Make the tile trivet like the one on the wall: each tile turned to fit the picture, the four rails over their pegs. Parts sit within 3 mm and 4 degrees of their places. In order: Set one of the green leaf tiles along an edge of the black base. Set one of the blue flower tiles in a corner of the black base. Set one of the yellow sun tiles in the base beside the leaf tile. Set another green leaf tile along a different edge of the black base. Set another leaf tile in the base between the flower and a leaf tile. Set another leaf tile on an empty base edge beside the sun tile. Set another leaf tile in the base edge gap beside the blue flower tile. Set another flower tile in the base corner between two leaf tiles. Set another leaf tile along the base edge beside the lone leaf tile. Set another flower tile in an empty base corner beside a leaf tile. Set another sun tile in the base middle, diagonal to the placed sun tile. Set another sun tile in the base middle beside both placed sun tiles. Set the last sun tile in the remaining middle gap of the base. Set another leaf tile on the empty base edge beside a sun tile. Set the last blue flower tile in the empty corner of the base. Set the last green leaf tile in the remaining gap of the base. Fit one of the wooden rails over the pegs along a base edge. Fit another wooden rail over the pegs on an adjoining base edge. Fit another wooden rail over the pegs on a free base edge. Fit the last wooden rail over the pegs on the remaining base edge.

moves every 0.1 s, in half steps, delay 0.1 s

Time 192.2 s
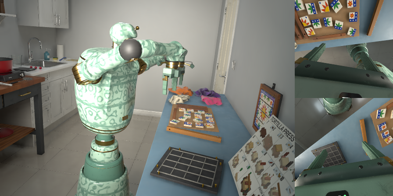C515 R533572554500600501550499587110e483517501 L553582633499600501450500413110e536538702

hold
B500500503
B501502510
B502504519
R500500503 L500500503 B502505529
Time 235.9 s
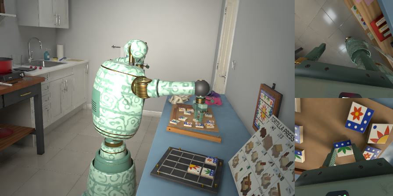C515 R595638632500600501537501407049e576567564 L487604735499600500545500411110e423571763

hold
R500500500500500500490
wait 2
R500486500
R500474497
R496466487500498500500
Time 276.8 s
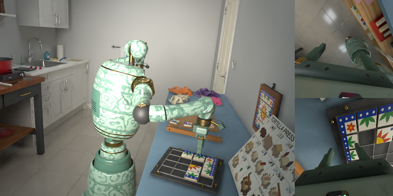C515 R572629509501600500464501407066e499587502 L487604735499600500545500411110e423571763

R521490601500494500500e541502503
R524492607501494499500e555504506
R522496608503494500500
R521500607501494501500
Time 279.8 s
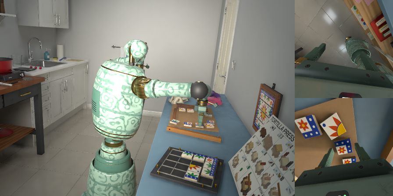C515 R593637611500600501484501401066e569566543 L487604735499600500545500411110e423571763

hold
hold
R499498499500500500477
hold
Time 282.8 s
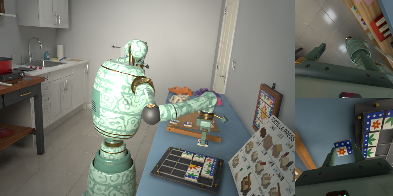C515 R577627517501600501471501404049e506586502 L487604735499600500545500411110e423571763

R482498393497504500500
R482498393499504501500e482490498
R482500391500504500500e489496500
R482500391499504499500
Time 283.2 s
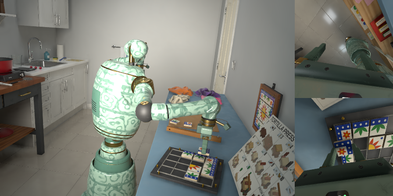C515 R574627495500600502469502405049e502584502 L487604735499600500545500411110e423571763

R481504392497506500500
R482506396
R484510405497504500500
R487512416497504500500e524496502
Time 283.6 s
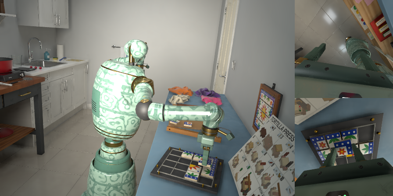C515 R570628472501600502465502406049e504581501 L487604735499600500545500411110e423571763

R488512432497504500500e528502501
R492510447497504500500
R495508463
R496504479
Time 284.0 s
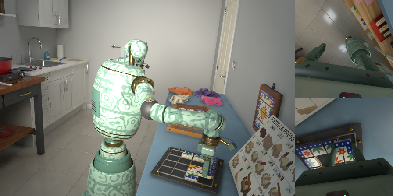C515 R568631460501600501463501407049e508581502 L487604735499600500545500411110e423571763

R499500490
R500500497
hold
hold
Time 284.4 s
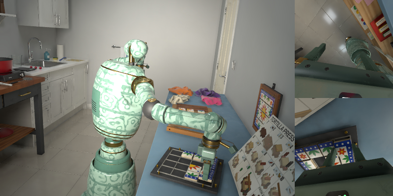C515 R567632457501600500463501407049e510581502 L487604735499600500545500411110e423571763

hold
R500508500
R503516500
R503514500
R500510500
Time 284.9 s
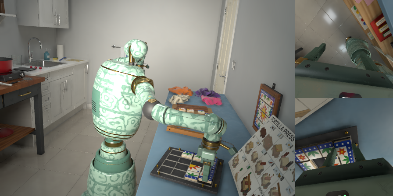C515 R568634457501600500462501407049e511582502 L487604735499600500545500411110e423571763

hold
hold
hold
R500500500500500500510
R500500500500500500507
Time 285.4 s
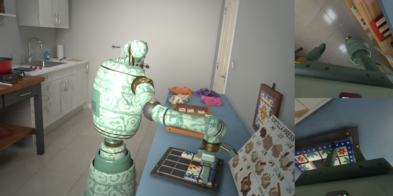C515 R568635457501600500462501407049e510582502 L487604735499600500545500411110e423571763

hold
hold
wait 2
R500486500
R499474501500500500510
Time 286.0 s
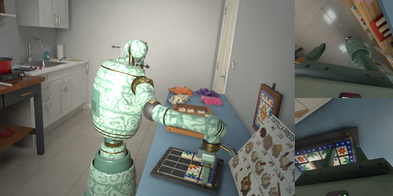C515 R568635457501600500462501407056e511582502 L487604735499600500545500411110e423571763

R502472511500502500500
R508476526
R514480547500502500500e486502497
R519484567501504499500e483508497
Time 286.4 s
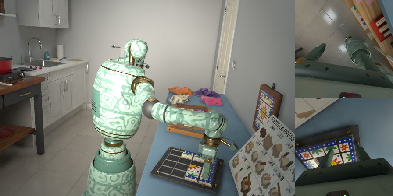C515 R569629461501600500462500408066e508580502 L487604735499600500545500411110e423571763

R524488587501504499500e482510498
R524492598501504501500e484514501
R524496604501504501500
R524498607503504500500
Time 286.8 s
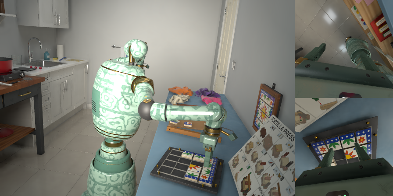C515 R574627480501600500459500409066e505583502 L486604735499600500545500411110e423571763

R518500607501504499500
R514500608501504499500e507516502
R512500609503504500500e516518502
R511500608503504500500e521510505
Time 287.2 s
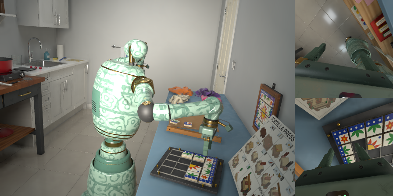C515 R578627503501600500456500410066e506586502 L486604735499600500545500411110e424571763

R507500606503504500500e527510505
R503500608503504500500e530510505
R500500608503504500500e537504507
R498500609501504501500e538502505
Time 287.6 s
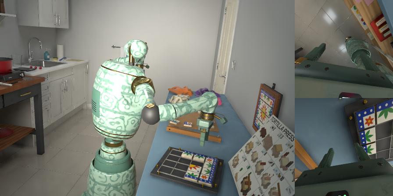C515 R579627524501600500453501411066e510587503 L487604735499600500545500411110e424571763

R494498610500504500500e548504510
R490498609501504499500
R486500607503504500500
R484500608
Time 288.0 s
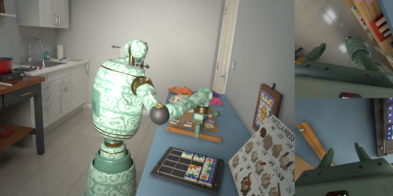C515 R577627547501600500451500413066e520588505 L487604735499600500545500411110e424571763

R480498607503504500500
R477498607503504500500
R474498607503504500500
R473498602503504500500
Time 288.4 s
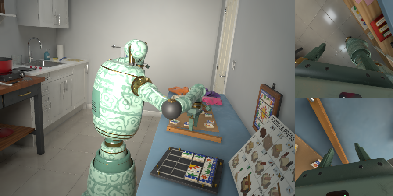C515 R573627570501600500448500414066e534580509 L487604735499600500545500411110e424571763

R467500602501504501500
R463502601501504501500
R462504602503504500500
R460506598504504502500
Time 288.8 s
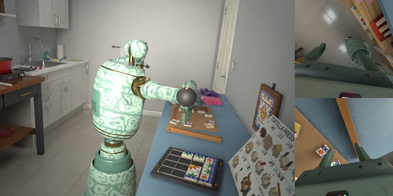C515 R566627592501600499445500416066e552568522 L487604735499600500545500411110e424571763

R462508588504504502500e564470588
R465510577503504500500
R470510561501504501500
R477510549501504501500
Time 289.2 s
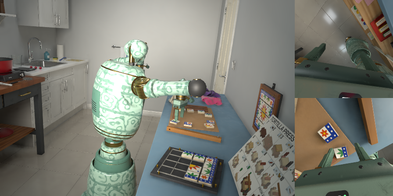C515 R557629613501600500443500418066e568561544 L487604735499600500545500411110e424571763

R486508532
R491504520
hold
R497500503
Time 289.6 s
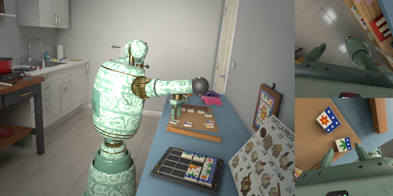C515 R554631619500600500441500419066e571561550 L487604735499600500545500410110e424571763

hold
hold
hold
R499514499
R500526497
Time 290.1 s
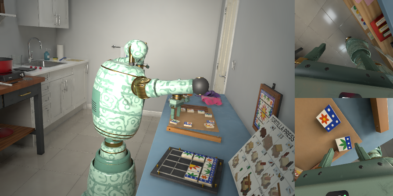C515 R554631620500600500442501419066e571561550 L487604735499600500545500411110e423571763

R500530497
R500528500
R499520501
R499510499
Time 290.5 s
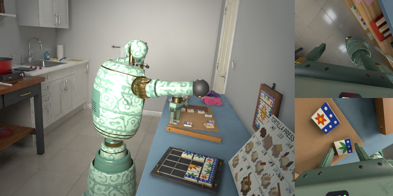C515 R554638620500600500442500419066e572565551 L487604735499600500545500411110e423571763

R499504499
hold
hold
R500498500500500500477
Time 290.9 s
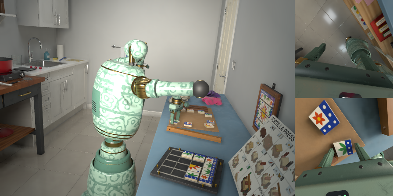C515 R554639619500600500442501419066e572565551 L487604735499600500545500411110e423571763

hold
hold
hold
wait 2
R499488499500500500490
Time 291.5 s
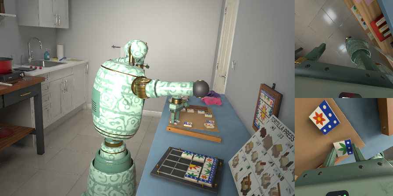C515 R554639619500600500442500419049e572565551 L487604735499600500545500411110e423571763

R500474497
R506466489
R512464478500498500500e481476465
R520466457 Le500500500
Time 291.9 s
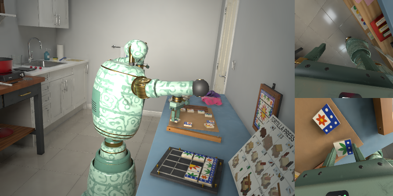C515 R555633618500600501442501419049e570562547 L487604735499600500545500411110e423570763

R529472437500496500500
R535480420
R539486411499496499500
R537492405499496499500
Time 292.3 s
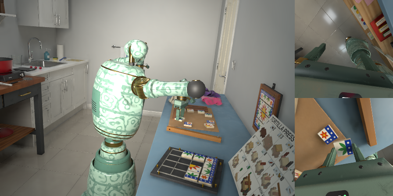C515 R562628603500600501444501417049e558565528 L487604735499600500545500411110e423571763

R533496403499496499500
R530498400497496500500
R526500399497496500500
R523500399
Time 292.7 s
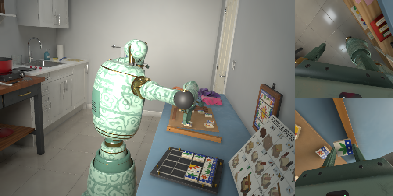C515 R569627582500600502447501415049e540576512 L487604735499600500545500411110e423571763

R519500397497496500500e422554464
R514500396e424550472
R509500396497496500500
R502500394
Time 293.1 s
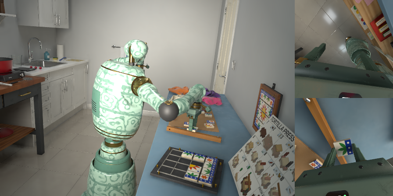C515 R573627560500600502449502414049e523587505 L487604735499600500545500411110e423571763

R499500394496496498500
R495498395e435510490
R490498394497496500500
R483500395
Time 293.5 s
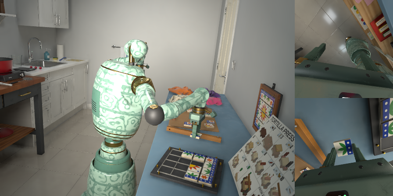C515 R572627537501600501452501412049e508589503 L487604735499600500545500411110e423571763

R479500396497496500500
R475498397e443494498
R470498399497496500500e448492500
R465498399e452488501
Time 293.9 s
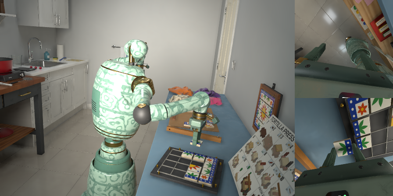C515 R568627518501600501454501411049e498588502 L487604735499600500545500411110e423571763

R459498401499496501500e453488503
R455500402499496501500
R455500405497496500500
R449504408499496499500
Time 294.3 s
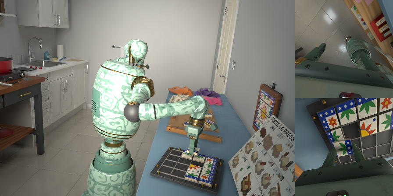C515 R559627494501600501457501410049e486584503 L487604735499600500545500410110e424571763

R446508411499496499500e467494506
R450512421499496501500e477500505
R457514434499496501500
R463514447
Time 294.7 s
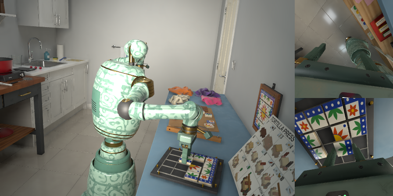C515 R549629477501600501460502409049e482584504 L487604735499600500545500411110e423571763

R470512462497498500500
R479510475500496500500
R488506484500498500500
R495502491
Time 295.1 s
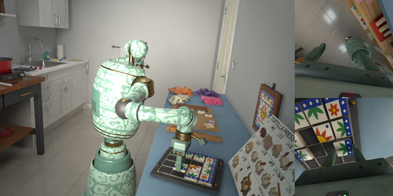C515 R542632468501600501462501407049e479583504 L487604735499600500545500411110e423571763

hold
hold
hold
hold
R499514501
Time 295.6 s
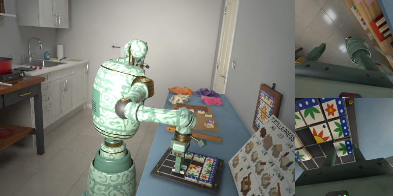C515 R542632467501600500462501408049e479583504 L487604735499600500545500411110e423571763

R497526500501500499500
R497522500
R497512500
hold
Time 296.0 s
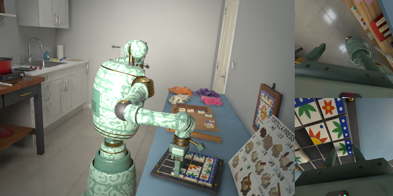C515 R542637467502600501462502408049e479585505 L487604735499600500545500411110e423571763

hold
hold
R500498500500500500510
R500498500500500500507
hold
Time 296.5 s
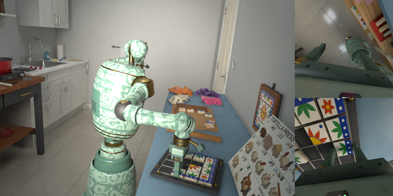C515 R541637467502600501462502408057e479586505 L487604735499600500545500411110e423571763

R500500500
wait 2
R500488500e499500501
R500474500e500494500
R499456499
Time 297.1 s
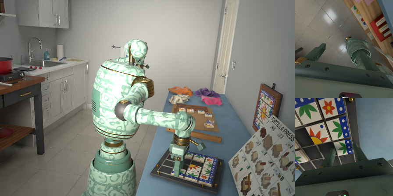C515 R542634467502600501462502408056e479585505 L487604735499600500545500410110e424571763

R499440499
R497432500
R497436500
R499452499e500476500
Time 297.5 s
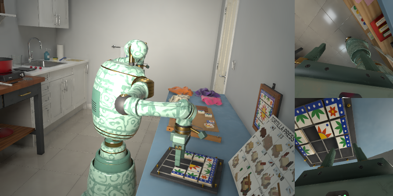C515 R541622467502600501462502408056e479578504 L487604735499600500545500411110e424571763

R500470500
R500488500
R500496500
hold
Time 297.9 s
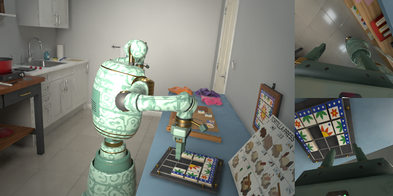C515 R541617467502600501462502408056e479574504 L487604735499600500545500411110e423571763

hold
B501501500
B505506500
B512515500
B519525500
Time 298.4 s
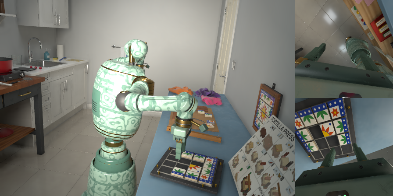C515 R542617469502600502462502408056e479574505 L487604737499600500545501411110e424571764

B524532500
B527535500
B526533500
B521528500
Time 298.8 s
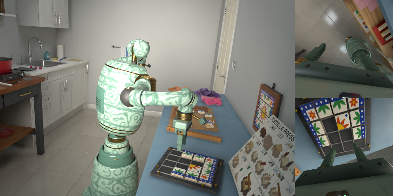C515 R546616489502600501462502408056e484574526 L491604757499600500545500411110e428571784

B514519500
B507509500
hold
hold
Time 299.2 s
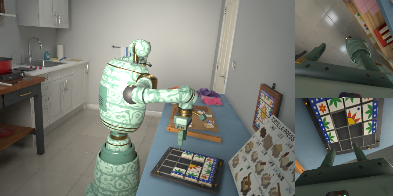C515 R547616495502600501462502408056e485574532 L492604763499600500545500411110e429571791

hold
hold
hold
hold
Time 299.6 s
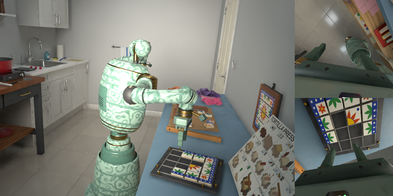C515 R547616495502600501462502408056e485574532 L492604763499600500545500411110e429571790

R504502510500500500510
R511502526500498500500
R518502546
R525504564500498500500
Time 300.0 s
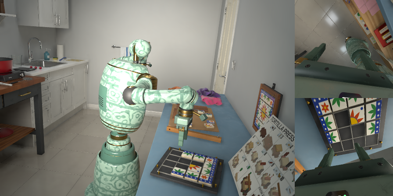C515 R549617499502600501463502407066e484575532 L492604763499600500545500411110e429571790

R532508583500496500500
R535508596e507524499
R534508600500496500500e511528498
R534508600e523522495
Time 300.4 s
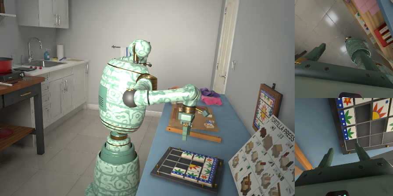C515 R556619521501600500465501406066e485580532 L492604763499600500545500411110e429571791

R532508601503496500500e530520494
R531510603e536522494
R529510604503496500500e544522494
R529508604e555518495
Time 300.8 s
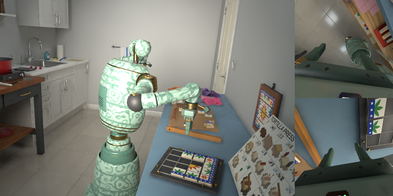C515 R563621543501600501468501405066e493584531 L492604763499600500545500411110e429571791

R527508604500498500500e561516495
R524508604500496500500e568514496
R522508605e574512499
R522508605503496500500e582506505
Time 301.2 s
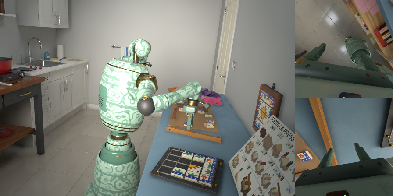C515 R568623566501600500470500405066e507587530 L492604763499600500545500411110e429571790

R521508607503496500500e589504510
R518510607501496499500
R515514607501496499500
R514516605503496500500
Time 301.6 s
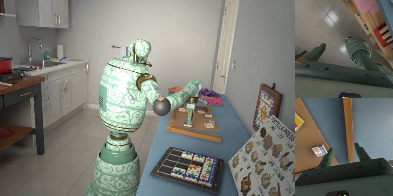C515 R572625589501600500472500404066e527585533 L492604763499600500545500411110e429571791

R511518597
R509518582501498501500
R507518565503496500500
R504516551503496500500
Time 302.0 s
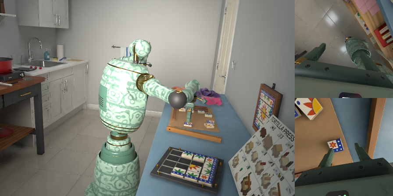C515 R574629607500600500475500403066e545576540 L492604763499600500545500411110e429571790

R502512534
R502508520
R503504509
hold
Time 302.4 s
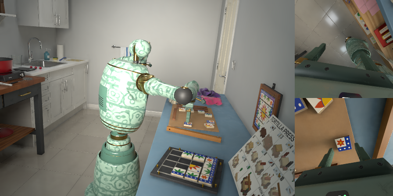C515 R574632612500600500475500403066e550574543 L492604763499600500545500411110e429571791

hold
hold
hold
R500510500500498500500
R501522499
